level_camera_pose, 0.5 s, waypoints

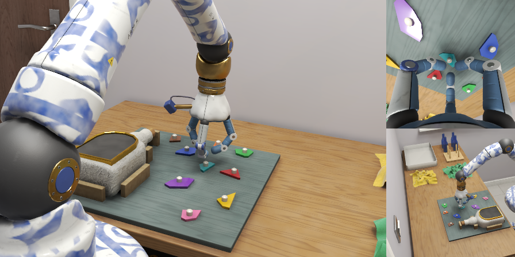R 50 408 891, -1 100 0, 31 0 95, 19, tips 0 -18 133, 15 9 133, -15 8 133. Base. Camera 456, 2 36 93, 100 -5 0
R512602473499600500531500595019t500500500i500500500m500500500 B500500500

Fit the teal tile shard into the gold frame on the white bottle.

R512610472499600500531500595020t500500499i501500500m499500500
